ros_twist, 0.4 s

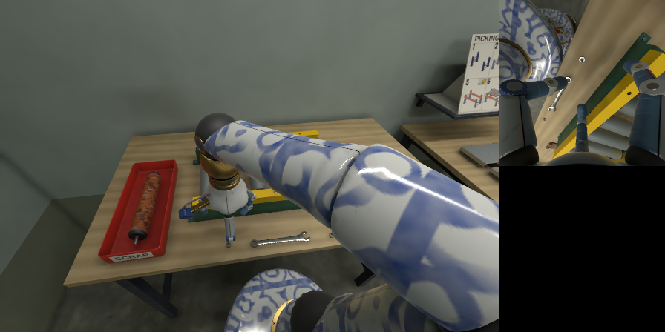R 284 148 114, -1 -1 -100, 100 -2 -1, 81, tips 0 -32 137, 66 38 147, -32 19 139. Base. Camera 21 139 555, 71 -10 -70, -14 -99 0

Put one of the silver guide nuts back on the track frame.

twist: {linear: {x: -0.019, y: 0.029, z: -0.174}, angular: {x: 0.00, y: -0.02, z: 0.00}}
gripper: {position: 0.076}
thumb: {thumb_x: 0.000, thumb_y: -0.005, thumb_z: 0.002}
index: {index_x: 0.000, index_y: 0.000, index_z: 0.000}
middle: {middle_x: 0.023, middle_y: -0.013, middle_z: -0.006}
cmd_vel: {linear: {x: 0.000, y: 0.000}, angular: {z: 0.000}}
